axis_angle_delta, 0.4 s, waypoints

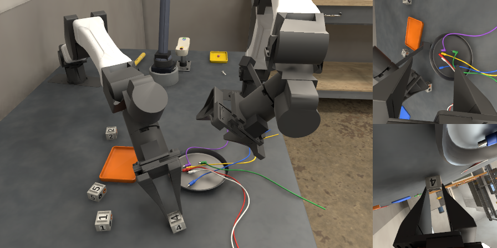R 562 175 28, 65 50 -57, -49 85 19, 24. L 403 225 117, 1 -67 -75, -17 73 -66, 75. Camera 897 274 464, -80 -17 -57, -21 98 -1

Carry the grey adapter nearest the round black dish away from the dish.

right position: 0.0 0.0 0.0; rotation: 0.72 -0.70 -0.03 0.4; gripper: 1.4
left position: -0.4 0.0 0.5; rotation: -0.14 0.98 -0.15 1.0
